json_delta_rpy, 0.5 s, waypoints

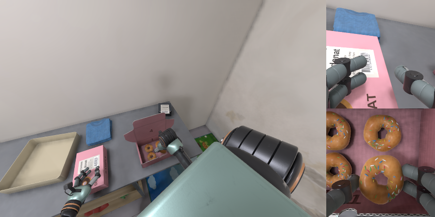R 369 -234 75, 21 -6 -98, -20 -98 2, 50, tips 0 -33 145, 12 33 146, -12 34 147. L 486 153 128, 79 -50 -35, -46 -87 21, 34, tips 0 26 146, 12 -25 147, -12 -25 146. Base. Head -38 45. Camera 116 -26 773, 56 -45 -70, -62 -79 1

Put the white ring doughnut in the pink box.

{"right": {"position": {"x": 0.0, "y": -0.8, "z": -51.1}, "rotation": {"roll": 0.0, "pitch": -0.6, "yaw": -0.1}, "grip": 0.28, "thumb": {"thumb_x": 0.0, "thumb_y": 3.1, "thumb_z": -0.4}, "index": {"index_x": 0.0, "index_y": -3.6, "index_z": -0.5}, "middle": {"middle_x": 0.0, "middle_y": -2.8, "middle_z": -0.3}}, "left": {"position": {"x": -0.6, "y": 0.0, "z": -0.4}, "rotation": {"roll": 0.2, "pitch": 0.1, "yaw": 0.3}, "grip": 0.26, "thumb": {"thumb_x": 0.0, "thumb_y": 0.5, "thumb_z": -0.2}, "index": {"index_x": 0.0, "index_y": 0.9, "index_z": -0.1}, "middle": {"middle_x": 0.0, "middle_y": -0.1, "middle_z": 0.0}}, "base": {"forward": 0.2, "left": -0.2, "turn_left": 0.0}, "head": {"pan": 0.1, "tilt": 0.0}}
